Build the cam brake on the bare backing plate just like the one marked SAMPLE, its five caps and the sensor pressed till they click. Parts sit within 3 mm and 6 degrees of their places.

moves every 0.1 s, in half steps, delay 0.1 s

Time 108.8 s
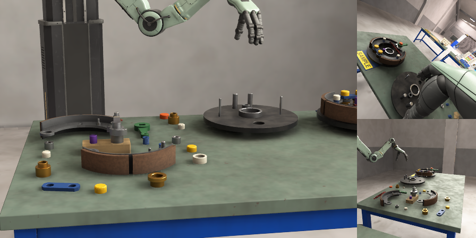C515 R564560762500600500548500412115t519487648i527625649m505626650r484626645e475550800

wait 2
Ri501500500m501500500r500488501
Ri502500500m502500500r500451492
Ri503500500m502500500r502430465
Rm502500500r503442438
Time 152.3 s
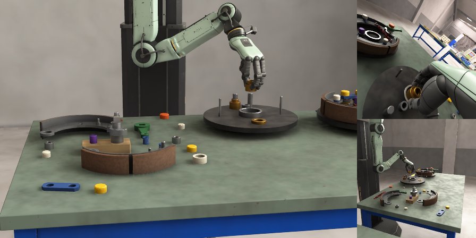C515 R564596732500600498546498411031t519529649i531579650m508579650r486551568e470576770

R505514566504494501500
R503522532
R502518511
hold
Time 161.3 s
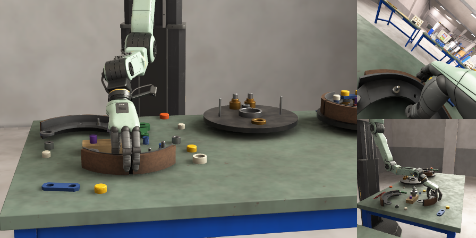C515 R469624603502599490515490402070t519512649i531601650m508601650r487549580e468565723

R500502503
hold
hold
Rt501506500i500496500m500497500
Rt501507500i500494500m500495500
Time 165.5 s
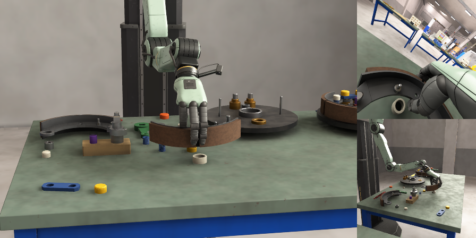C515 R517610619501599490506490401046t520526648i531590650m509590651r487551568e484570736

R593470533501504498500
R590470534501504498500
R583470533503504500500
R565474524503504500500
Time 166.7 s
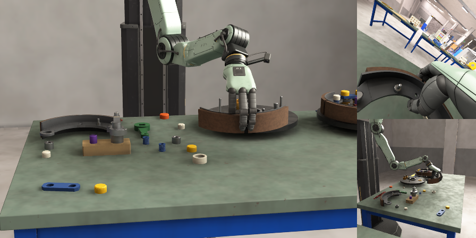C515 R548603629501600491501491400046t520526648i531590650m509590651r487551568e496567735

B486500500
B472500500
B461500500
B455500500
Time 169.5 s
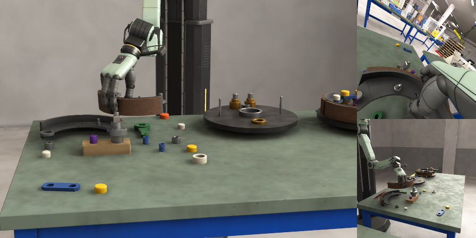C515 R451603678496600492441491419046t521525649i531590650m508590650r486552567e472567794

B475502437
B475502438
B476502442
B478502445
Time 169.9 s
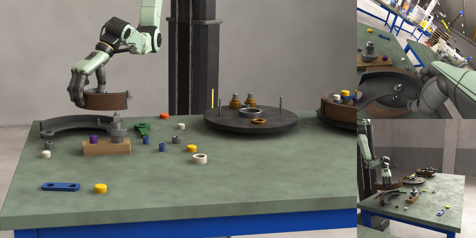C515 R425603697495600493427491433046t521525649i531590650m508590650r486552567e469567806

B480501450
B481501453
B483501456
B485501461
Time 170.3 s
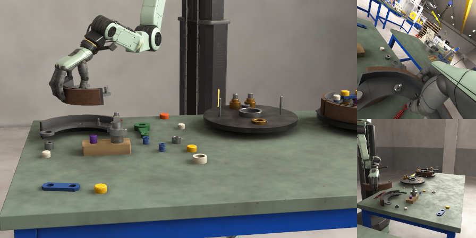C515 R407603716493600494417491445046t521525649i531590650m508590650r486552567e468567817

R503488500 B487501467
B489501473
B492501479
Rt500527493 B494501485
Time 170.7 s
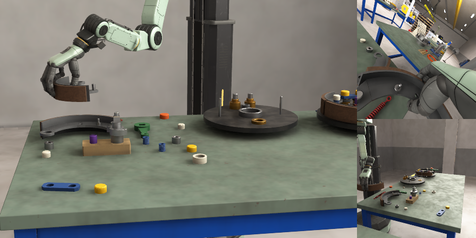C515 R398603729493600495411491454046t521525649i531590650m508590650r486552567e469567823

R503490500 B497501491
hold
hold
R523488500 B500500500
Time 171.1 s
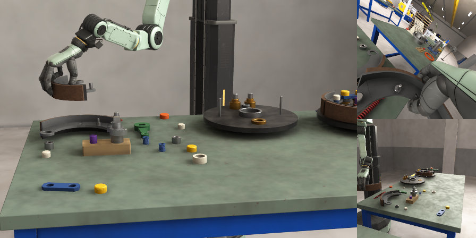C515 R396603733493600495410491457046t520525649i531590650m508590650r486552567e469567825

R548486496501502498500
R576484493501504498500
R593484490501506498500
R601484489501506498500
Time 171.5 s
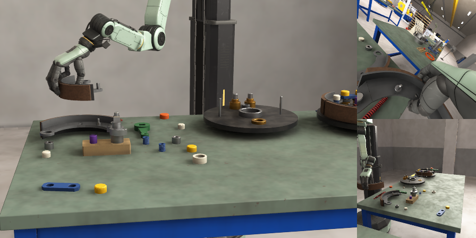C515 R405603732493600495410491458046t519525649i531590650m508590651r486552567e473568826

R603484488500506497500
R603486488500506497500
R603484488501506498500
R604484489502504497500
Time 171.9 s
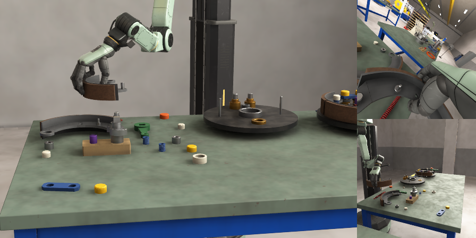C515 R427602728492600495408491463046t519525649i531590650m508590651r486552567e481570827

R604484489501504496500
R603484488501506496500
R603484488501506496500
R603484488501506498500t503526493m499484494
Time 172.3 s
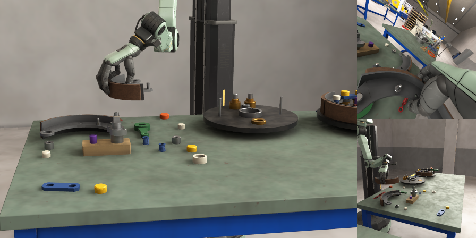C515 R450600725493600495406491467046t519525649i531590650m508590650r486552567e488569825

R601486489501506498500
R601486489501504496500
R603484488501504496500
R603484488501506496500
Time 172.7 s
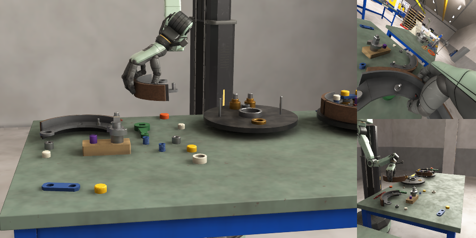C515 R472599721492600495405491471046t521525649i530590650m507589650r486552567e495567820

R600484488501506496500
R600484488501504496500
R601482489500504497500
R601482489501506498500t500527493m500485495
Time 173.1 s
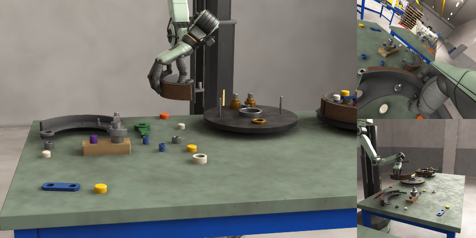C515 R495598718493600495404492475046t521525648i530590650m507589650r486552567e504563813

R603484488501506496500
R601484486501504496500
R598488490500504497500
R587502491500504497500t502527493m500486495
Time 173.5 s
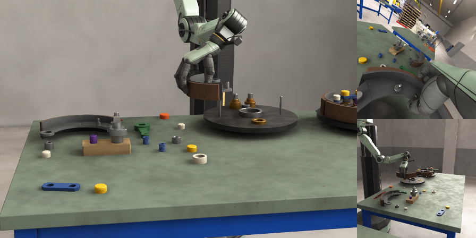C515 R518597714493600496403492479046t520525648i530590650m507590650r486552567e516556805

R573516493501504496500
R541522496
R513520500
R499510502500500497500
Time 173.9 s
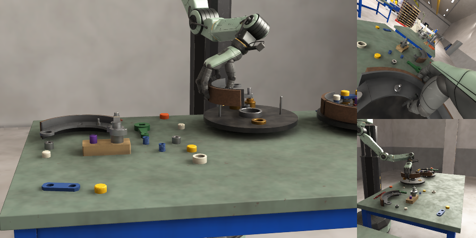C515 R533602712493600496402492482046t520525648i531590650m508590650r486552567e525548800

hold
hold
hold
hold
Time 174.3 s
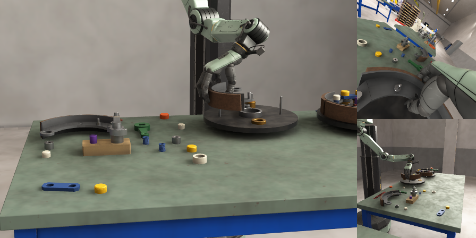C515 R533605712493600496402493482046t520525648i531590650m508590650r486552567e525548800

hold
R498488503
R496488505500498500500
R496492505502498501500
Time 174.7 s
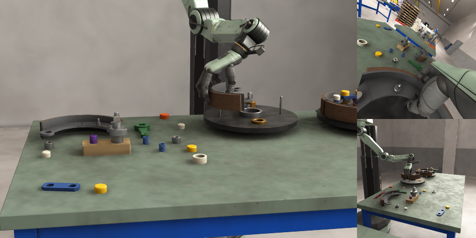C515 R533605712494600496402493482046t520525648i531590650m508590650r486552567e525549800

R500498503
R502500501
R502498501
R499498502
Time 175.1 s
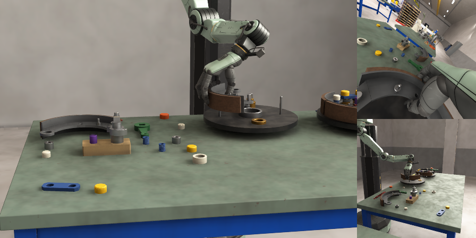C515 R533606712492600496402492481046t520525648i531590650m508590650r486552567e525548800

R499500502
R500500503
R500500503
R500500503
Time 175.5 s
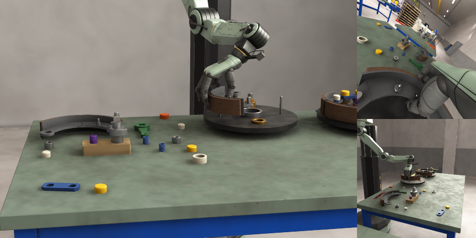C515 R533609712492600496402492481046t520525648i531590650m508590650r486552567e525548800

R499500502
R499498502
R500498503
R500500503500500497500
